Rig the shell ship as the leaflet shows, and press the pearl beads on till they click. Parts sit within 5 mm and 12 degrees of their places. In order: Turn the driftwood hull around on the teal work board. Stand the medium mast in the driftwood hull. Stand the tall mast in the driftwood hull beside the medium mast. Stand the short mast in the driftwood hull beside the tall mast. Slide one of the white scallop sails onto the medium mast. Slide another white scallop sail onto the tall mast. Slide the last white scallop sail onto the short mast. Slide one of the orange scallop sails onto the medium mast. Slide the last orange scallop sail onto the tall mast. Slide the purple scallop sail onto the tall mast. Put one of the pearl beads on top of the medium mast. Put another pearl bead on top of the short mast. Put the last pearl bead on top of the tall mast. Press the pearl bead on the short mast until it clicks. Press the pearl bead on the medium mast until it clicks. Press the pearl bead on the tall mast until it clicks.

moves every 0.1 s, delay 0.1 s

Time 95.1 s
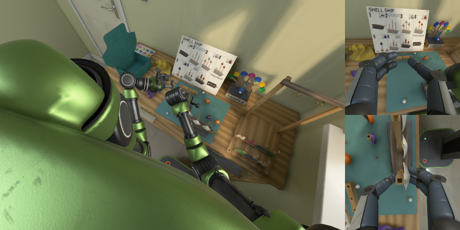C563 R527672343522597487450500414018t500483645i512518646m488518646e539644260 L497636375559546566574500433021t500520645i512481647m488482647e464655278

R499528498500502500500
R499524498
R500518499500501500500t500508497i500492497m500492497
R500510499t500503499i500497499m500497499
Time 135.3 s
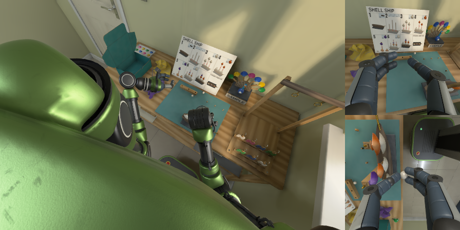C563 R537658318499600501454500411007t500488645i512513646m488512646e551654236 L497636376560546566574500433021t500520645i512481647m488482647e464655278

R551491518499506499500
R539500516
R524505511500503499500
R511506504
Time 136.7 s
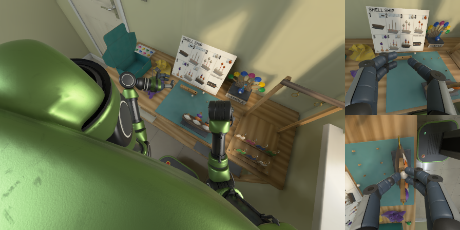C563 R556658325500600500447500415007t500488645i512513646m488512646e555653241 L497636376559546566574500433021t500520645i512481647m488482647e464655278

R502504500
R501505499
R500505498
R500504498
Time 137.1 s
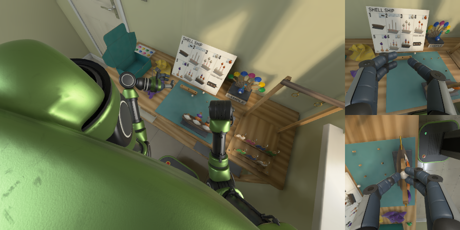C563 R557659326500600500447500415007t500488645i512513646m488512646e555653241 L497636376559546566574500433021t500520645i512481647m488482647e464655278

R500504498
hold
R500501499
hold
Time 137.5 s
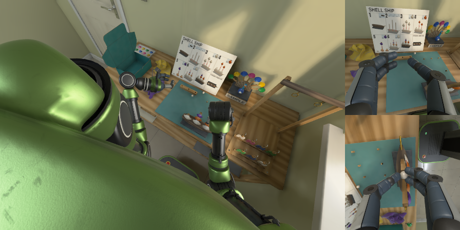C563 R557661326500600500448500415007t500488645i512513646m488512646e555653239 L497636376559546566574500433021t500520645i512481647m488482647e464655278

hold
Rt500505499i500496499m500496499
Rt500501500i500499500m500499500
Rt500499500i500501500m500501500
Rt500498500i500502500m500502500
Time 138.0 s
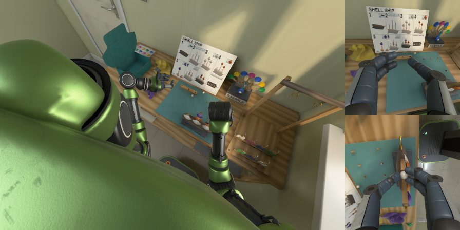C563 R557661326500600500447500415008t500488645i512513646m488512646e555653240 L497636376559546566574500433021t500520645i512481647m488482647e464655278

Rt500497500i500503500m500503500
Rt500496500i500504500m500504500
hold
Rt500497500i500501500
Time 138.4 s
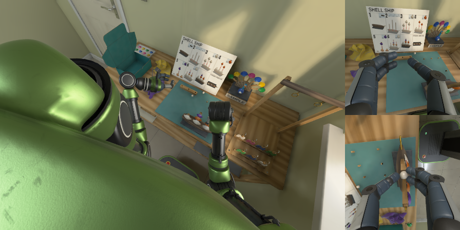C563 R557661326500600500447500415014t500485645i512516646m488515647e555653240 L497636376559546566574500433021t500520645i512481647m488482647e464655278

hold
Rt500498500i500501500m500501500
hold
Rm500501500
R500498499t500496500i500503500m500504500 L501501499500499501500t500503500i500497500m500497500
R500490499 L506507502497498503500
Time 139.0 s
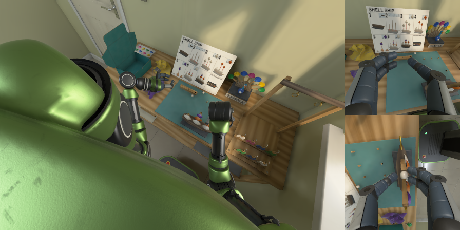C563 R557661326500600500447500415021t500481645i512519646m488518647e555653240 L497636376559546566574500433021t500520645i512481647m488482647e464655278

R501484498501500500500 L514515505492497505500
R504483494506500499500 L524527510486496508500
R508489491511500498500 L531537513482494511500
R512497487516500496500 L536543515479493514500
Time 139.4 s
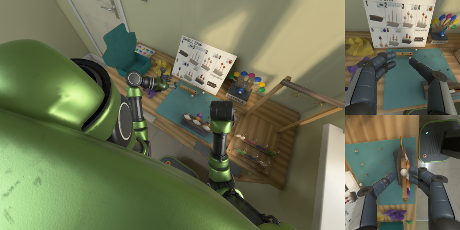C563 R557656325501600504448503415027t500477645i512521646m488522647e555653241 L502643378554557563577498436027t500522645i512478647m488479647e464655279

R514502485519500495500 L538545516478492515500
R515505483520500495500 L539546517478492515500
R515506483521500495500 L539547517477492515500
R515506484521500495500 L539547518477492515500
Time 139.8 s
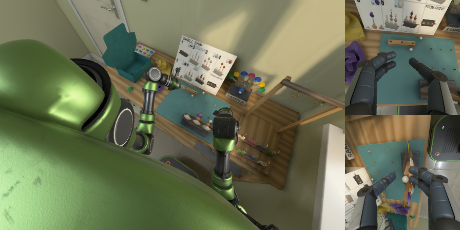C563 R562657321506597525448524418027t500477645i512521646m488522647e556655224 L514659385536579549583495445027t500522645i512478647m488479647e465655290

R515506484521500495500 L539548518477492515500
R515506484521500495500 L539548518477492515500
R515506484521500495500 L538547518478492514500
R515506484521500495500 L537545517479493514500
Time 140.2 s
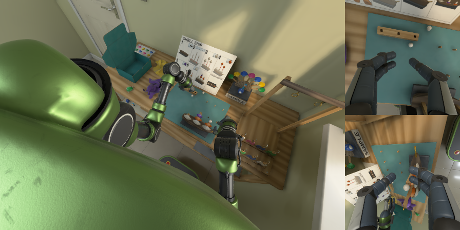C563 R568659317511587548450547427027t500477645i512521646m488522647e558654201 L527677391517595526589496455027t500522645i512478647m488479647e473651305

R515506485521500495500 L534542516480493513500
R515506485521500494500 L527533512484495510500
R514506485521500494500 L518524508489496507500
R512506486520500495500 L509513503
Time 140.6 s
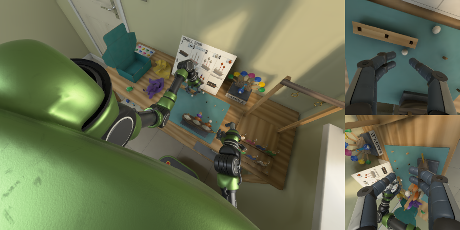C563 R573661312516571568453566442027t500477645i512521646m488522647e558647180 L538691396502600504592500462027t500522645i512478647m488479647e483642321

R509505488517499496500 L503505501498499501500
R504503492
hold
hold
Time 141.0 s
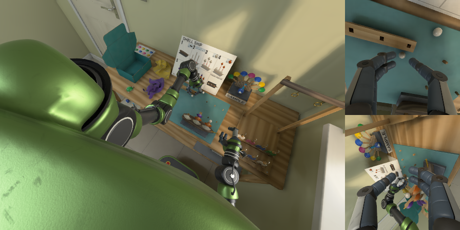C563 R576662309518558580456577454027t500477645i512521646m488522647e554642170 L540693397500600500593500463027t500522645i512478647m488479647e486639326

hold
hold
R500499499
Lt500499500i500501500m500501500
L499504499
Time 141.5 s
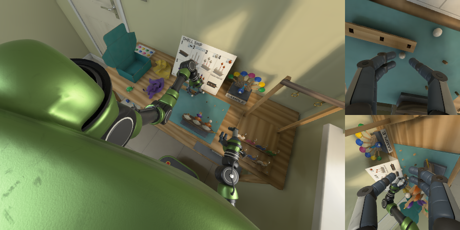C563 R577662309518558580456577454027t500477645i512521646m488522647e554641170 L540694397500600500593500463027t500522645i512478647m488479647e486639325

L499511499
L499517499
L499518499
L499514499
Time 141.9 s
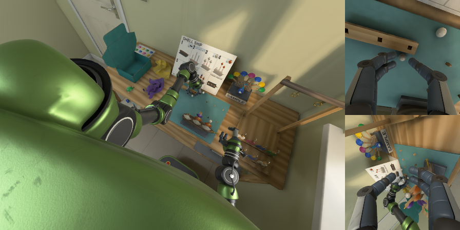C563 R577662309518558580456577454027t500477645i512521646m488522647e554641170 L540698397500600500593500463025t500522645i512479647m488480647e486640325

L499508499
hold
hold
hold
hold
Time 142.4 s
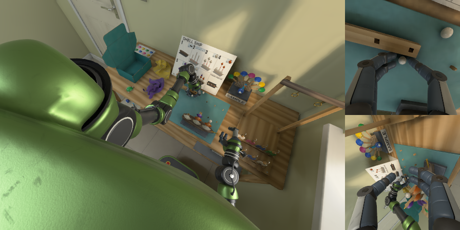C563 R577662309518558580456577454027t500477645i512521646m488522647e554641170 L539701397500600500593500463025t500522645i512479647m488480647e486640325

Lt500495500i500505500m500505500
Li500510500
Lt500495500i500505500m500506500
Lt500495500i500505500m500506500
Lt500495500i500503500m500506499
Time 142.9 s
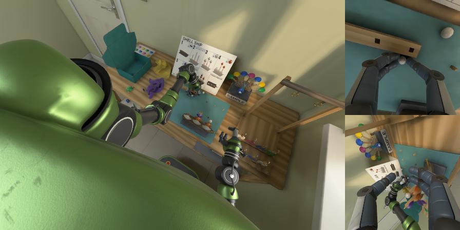C563 R577662309518558580456577454027t500477645i512521646m488522647e554641170 L539700397500600500593500463015t500517645i512486647m488482647e486640325

Lt500499500i500502500m500503499
Lt500496498i500505498m500505498
Lt500493497i500507497m500506498
Lt500492497i500507497m500506498
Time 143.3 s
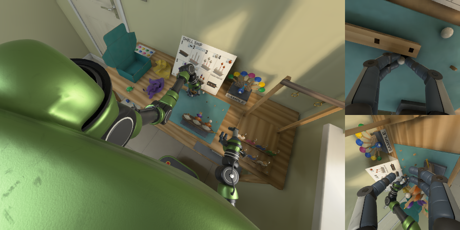C563 R577662309518558580456577454027t500477645i512521646m488522647e554641170 L539701397500600500593500463009t500513645i512488646m488486646e486640325

hold
hold
L500490499
L499480497
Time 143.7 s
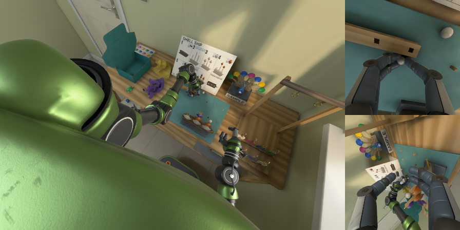C563 R577662309518558580456577454027t500477645i512521646m488522647e554641170 L539701397500600500593500463007t500512645i512489646m488487646e486640325

L497470490500498500500
L494466480500496500500
L491464467500493500500
L489463457500491500500
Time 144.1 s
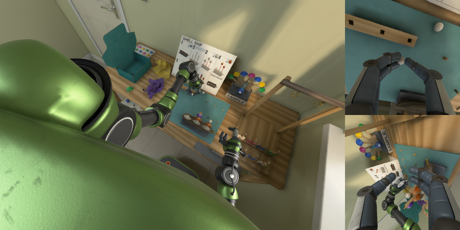C563 R577662309518558580456577454027t500477645i512521646m488522647e554641170 L538691393500600501594500466007t500512645i512489646m488487646e485642322

L487465449500490500500
L485467445499490500500
L484471443499490500500
L484475441499490500500
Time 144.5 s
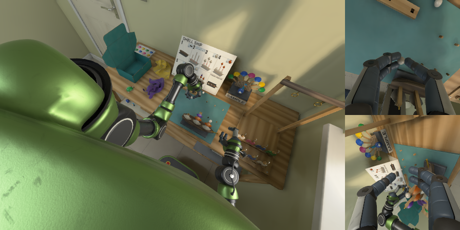C563 R577662309518558580456577454027t500477645i512521646m488522647e554641170 L534679376500600501597500477007t500512645i512489646m488487646e479649309

L484478440500489500500
L484479440500489500500
L484480442499490501500
L486483448499491501500
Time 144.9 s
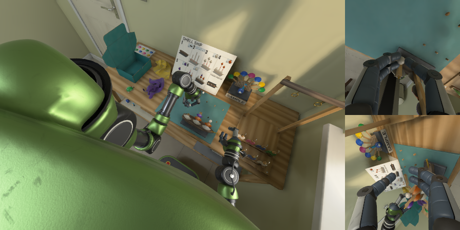C563 R577662309518558580456577454027t500477645i512521646m488522647e554641170 L529671355500600501599500490007t500512645i512489646m488487646e472654293

L489492462499494500500
L494500477499496500500
L497504490
L499503497
